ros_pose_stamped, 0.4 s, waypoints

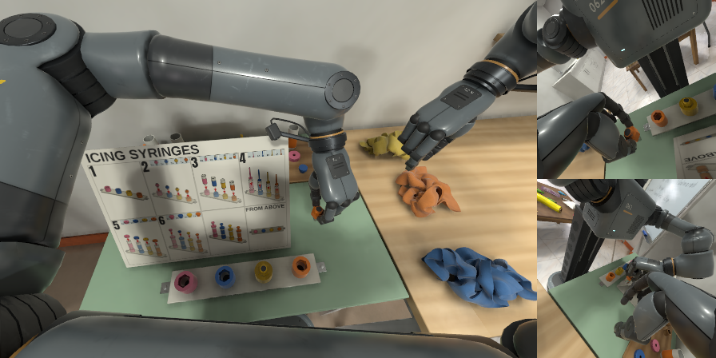R 419 -280 250, 0 -1 -100, -43 90 0, 18, tips 17 23 124, 26 70 125, 6 44 74, -13 40 66. L 340 -95 165, 1 0 -100, 91 41 1, 8, tips 16 -29 123, 25 -63 124, 6 -45 64, -13 -42 57. Base. Camera 125 4 539, 61 3 -79, 5 -100 0
right_pose: {position: {x: 0.4195, y: -0.2798, z: 0.2503}, orientation: {x: 0.219, y: -0.976, z: 0.002, w: 0.003}}
right_gripper: {position: 0.0180}
right_thumb: {thumb_x: 0.0166, thumb_y: 0.0225, thumb_z: 0.1237}
right_index: {index_x: 0.0256, index_y: 0.0704, index_z: 0.1253}
right_middle: {middle_x: 0.0056, middle_y: 0.0436, middle_z: 0.0744}
right_ring: {ring_x: -0.0131, ring_y: 0.0402, ring_z: 0.0663}
left_pose: {position: {x: 0.3400, y: -0.0953, z: 0.1654}, orientation: {x: 0.542, y: 0.840, z: 0.002, w: 0.003}}
left_gripper: {position: 0.0083}
left_thumb: {thumb_x: 0.0160, thumb_y: -0.0293, thumb_z: 0.1232}
left_index: {index_x: 0.0250, index_y: -0.0632, index_z: 0.1243}
left_middle: {middle_x: 0.0056, middle_y: -0.0451, middle_z: 0.0635}
left_ring: {ring_x: -0.0135, ring_y: -0.0422, ring_z: 0.0566}
base: {forward: 0.0000, left: 0.0000, turn_left: 0.000}

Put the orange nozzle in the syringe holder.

right_pose: {position: {x: 0.4194, y: -0.2799, z: 0.2503}, orientation: {x: 0.219, y: -0.976, z: 0.002, w: 0.003}}
right_gripper: {position: 0.0185}
right_thumb: {thumb_x: 0.0169, thumb_y: 0.0219, thumb_z: 0.1237}
right_index: {index_x: 0.0260, index_y: 0.0702, index_z: 0.1253}
right_middle: {middle_x: 0.0056, middle_y: 0.0436, middle_z: 0.0737}
right_ring: {ring_x: -0.0133, ring_y: 0.0400, ring_z: 0.0662}
left_pose: {position: {x: 0.2695, y: -0.0760, z: 0.1330}, orientation: {x: 0.702, y: 0.713, z: 0.000, w: 0.001}}
left_gripper: {position: 0.0000}
left_thumb: {thumb_x: 0.0194, thumb_y: -0.0443, thumb_z: 0.1192}
left_index: {index_x: 0.0240, index_y: -0.0499, index_z: 0.1197}
left_middle: {middle_x: 0.0056, middle_y: -0.0452, middle_z: 0.0636}
left_ring: {ring_x: -0.0133, ring_y: -0.0414, ring_z: 0.0571}
